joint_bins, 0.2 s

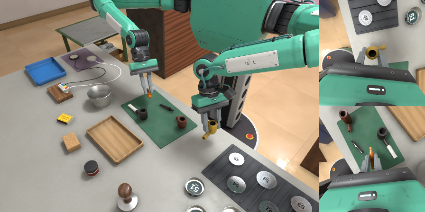R joints 93 52 -103 128 -108 49 24, 502 -108 69, 29 46 -84, 84 -54 -1, 13. L joints 113 34 -122 119 85 -80 143, 516 197 70, 16 29 -94, 87 -49 0, 35. Torso joints 542. Camera 1020 418 644, -55 -50 -67, -65 76 -3

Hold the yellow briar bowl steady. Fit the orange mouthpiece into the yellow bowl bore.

135 116 132 115 157 128 92 0 134 130 129 131 127 130 105 1 127
